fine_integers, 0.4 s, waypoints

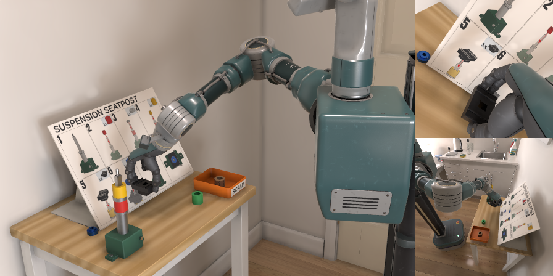R 544 -224 860, 0 -1 -100, 92 -39 1, 51, tips 15 13 124, 23 79 125, 6 79 125, -10 40 60, -21 40 54. Base. Camera 136 979 1469, 18 -92 -36, -98 -18 -3
54407,-22440,85979,26067,17337,-50,5117,1537,1283,12435,2335,7911,12495,582,7888,12491,-950,3986,5975,-2116,3985,5406,0,0,0

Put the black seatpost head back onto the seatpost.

55031,-20293,94979,26072,17352,-95,3686,1625,2815,12233,2284,7243,12452,605,7120,12358,-952,4086,5717,-2125,4118,5154,2,-1,0
